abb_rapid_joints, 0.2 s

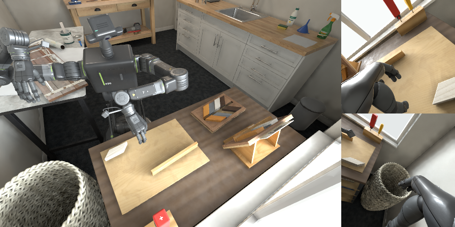R joints 144 75 -71 127 -74 109 -126, 328 -303 314, 0 0 -100, 100 0 0, 96, tips 15 -12 123, 21 106 124, 4 106 125, -13 107 122, -28 104 102. L joints 113 26 -95 109 64 -100 108, 525 84 93, 0 1 -100, -89 -46 0, 56, tips 15 -11 124, 24 -82 126, 6 -83 125, -10 -40 66, -21 -39 60. Torso joints 159. Base. Camera 1029 107 794, -65 20 -73, 26 96 3
T_ROB_R: MoveAbsJ [144.1,75.5,-70.9,126.5,-73.7,108.7,-126.0], vmax, fine, tool0;
T_ROB_R: g_MoveTo 96.0;
T_ROB_R: Set_thumb [15.0,-12.0,123.1];
T_ROB_R: Set_index [21.1,105.7,124.2];
T_ROB_R: Set_middle [3.9,106.3,125.3];
T_ROB_R: Set_ring [-12.5,106.7,121.6];
T_ROB_R: Set_little [-28.1,104.4,102.2];
T_ROB_L: MoveAbsJ [112.5,25.5,-94.9,108.9,64.2,-99.5,107.8], vmax, fine, tool0;
T_ROB_L: g_MoveTo 56.0;
T_ROB_L: Set_thumb [14.5,-11.3,124.3];
T_ROB_L: Set_index [23.8,-82.0,125.6];
T_ROB_L: Set_middle [6.4,-82.6,125.0];
T_ROB_L: Set_ring [-9.6,-39.9,65.7];
T_ROB_L: Set_little [-21.1,-39.0,59.6];
Set_torso [158.5];
Set_base [0.0,0.0,0.0];

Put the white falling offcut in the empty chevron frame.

T_ROB_R: MoveAbsJ [144.2,75.4,-70.9,126.5,-73.6,108.7,-126.0], vmax, fine, tool0;
T_ROB_L: MoveAbsJ [111.2,17.0,-93.8,102.4,63.6,-98.5,106.3], vmax, fine, tool0;
T_ROB_L: g_MoveTo 56.2;
T_ROB_L: Set_thumb [14.6,-11.4,124.3];
T_ROB_L: Set_index [23.7,-82.5,125.6];
T_ROB_L: Set_ring [-9.7,-40.2,65.3];
T_ROB_L: Set_little [-20.9,-38.9,59.7];
Set_base [-0.1,0.2,0.0];
